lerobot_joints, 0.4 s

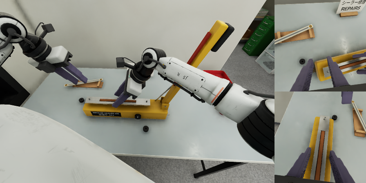R joints 78 -16 -86 57 -79 66 -49, 380 276 101, -24 50 -83, 90 45 1, 52. L joints -25 62 50 125 -98 99 39, 350 445 165, 35 -13 -93, 36 -90 26, 40. Torso joints 314. Base. Head 29 48. Camera 139 38 521, 58 32 -75, 48 -88 0
{"right_j1.pos": 78.4, "right_j2.pos": -16.4, "right_j3.pos": -86.1, "right_j4.pos": 56.9, "right_j5.pos": -78.6, "right_j6.pos": 65.7, "right_j7.pos": -49.0, "right_grip.pos": 41, "left_j1.pos": -25.4, "left_j2.pos": 61.9, "left_j3.pos": 49.9, "left_j4.pos": 124.9, "left_j5.pos": -98.4, "left_j6.pos": 99.4, "left_j7.pos": 38.8, "left_grip.pos": 31, "t1.pos": 314.1, "forward.pos": 0.0, "left.pos": 0.0, "turn_left.pos": 0.0, "pan.pos": 28.9, "tilt.pos": 48.4}

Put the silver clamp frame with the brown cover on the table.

{"right_j1.pos": 78.4, "right_j2.pos": -16.4, "right_j3.pos": -86.1, "right_j4.pos": 57.0, "right_j5.pos": -78.6, "right_j6.pos": 65.7, "right_j7.pos": -49.0, "right_grip.pos": 0, "left_j1.pos": -25.4, "left_j2.pos": 61.9, "left_j3.pos": 49.9, "left_j4.pos": 124.9, "left_j5.pos": -98.4, "left_j6.pos": 99.4, "left_j7.pos": 38.8, "left_grip.pos": 31, "t1.pos": 314.1, "forward.pos": 0.0, "left.pos": 0.0, "turn_left.pos": 0.0, "pan.pos": 28.8, "tilt.pos": 48.4}
